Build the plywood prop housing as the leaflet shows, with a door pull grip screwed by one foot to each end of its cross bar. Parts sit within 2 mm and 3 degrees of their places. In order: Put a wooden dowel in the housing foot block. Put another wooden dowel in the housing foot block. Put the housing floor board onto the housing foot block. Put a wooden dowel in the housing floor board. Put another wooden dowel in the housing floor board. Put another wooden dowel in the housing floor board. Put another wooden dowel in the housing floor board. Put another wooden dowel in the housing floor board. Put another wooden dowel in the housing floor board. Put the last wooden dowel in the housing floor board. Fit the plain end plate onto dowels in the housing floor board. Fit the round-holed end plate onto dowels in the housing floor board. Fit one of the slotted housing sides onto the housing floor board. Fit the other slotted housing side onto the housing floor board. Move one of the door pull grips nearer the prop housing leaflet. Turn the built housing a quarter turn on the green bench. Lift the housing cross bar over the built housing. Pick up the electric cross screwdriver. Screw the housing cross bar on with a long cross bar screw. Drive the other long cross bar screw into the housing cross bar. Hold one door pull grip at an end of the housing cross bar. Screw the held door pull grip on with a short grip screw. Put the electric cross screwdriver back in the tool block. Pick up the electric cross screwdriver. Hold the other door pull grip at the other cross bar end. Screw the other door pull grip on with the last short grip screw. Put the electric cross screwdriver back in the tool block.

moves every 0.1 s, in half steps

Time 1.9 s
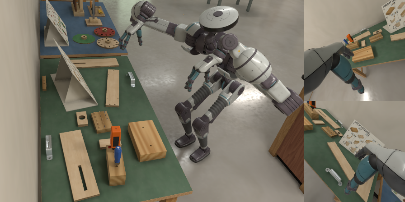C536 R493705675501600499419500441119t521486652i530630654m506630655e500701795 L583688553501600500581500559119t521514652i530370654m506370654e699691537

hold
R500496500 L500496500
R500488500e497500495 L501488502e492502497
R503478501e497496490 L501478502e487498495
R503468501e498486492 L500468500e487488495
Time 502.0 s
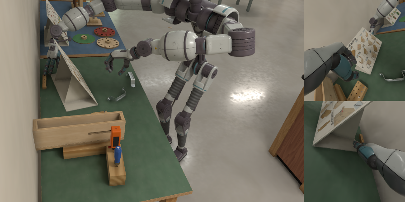C536 R362769684499600499489499401036t573628591i538678620m507692623e444668768 L476700583479598507594522472031t521468653i530416655m506417654e613617535

R499504545504512498500m499493508
R500504542504512498500
R500502531502508499500m500499500
R501498524502506499500m500503496
R501498515m500504495
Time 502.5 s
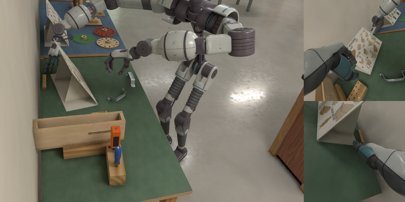C536 R362770693500600501481501402034t573628591i538678620m506687628e446666775 L476700583479598507594522472031t521468653i530416655m506417654e613617535

R499498507500502500500
hold
hold
Rm500501500
hold
R500500500501500502500
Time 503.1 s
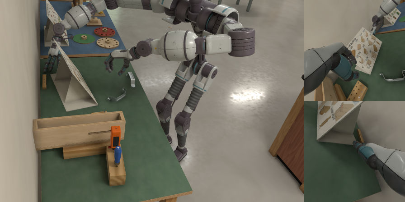C536 R362770693500600501481501402035t573628591i538678620m506690625e447666776 L476700583479598507594522472031t521468653i530416655m506417654e613617535

R498494501501498506500
R494488501502498513500
R491484500503496516500
R491484500503496516500
R490486494502494517500e502484508
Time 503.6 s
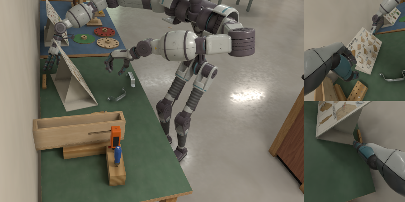C536 R360767693491600503483501401035t573628591i538678620m506690626e448664778 L476700583479598507594522472031t521468653i530416655m506417654e613617535

R490486485502492517500
R492488464502492513500
R495496447501492506500
R497500437501490502500
R498502436500490500500
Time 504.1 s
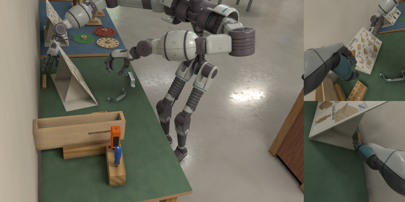C536 R357765684481598502490500400035t573628591i538678620m506690626e445663774 L476700583480598506594521472031t521468653i530416655m506417654e613617535

R498504441500492500500
R501508446500494500500
R501514460500494500500
R501518475
R501514488
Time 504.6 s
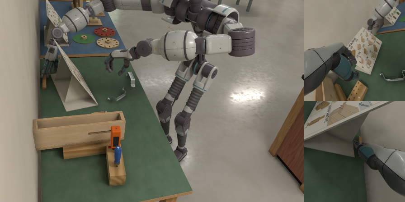C536 R357767672481598501496501400035t573628591i538678620m506690626e442667765 L476700583480598506594521472031t521468653i530416655m506417654e613617535

hold
hold
R500500500
hold
R500504500
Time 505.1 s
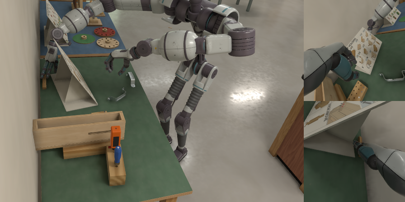C536 R357768671481598501496500400035t573628591i538678620m506690626e442668764 L476700583479598506594522472031t521468653i530416655m506417654e613617535

R500506500
R500508500
R500508500
R500510500
R500510500m501501498
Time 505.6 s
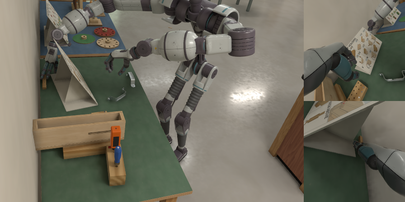C536 R357770671481598501496500400035t573628591i538678620m505690625e442669764 L476700583479598507594522472031t521468653i530416655m506417654e613617535

R500510500m501501498
R501510502e497496495
R500510500m502498502
R498508501i499500500m503497504
R500508500502500499500
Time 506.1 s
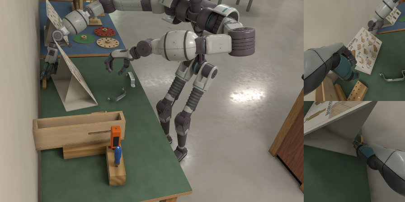C536 R357772671481598500496499400036t573628591i539678619m504692622e442669763 L476700583479598507594522472031t521468653i530416655m506417654e613617535

R500500500500500500500i498500499m504496504
Rm504495505
Ri497501498m505496505
Ri497500499m505496505
Ri496500500
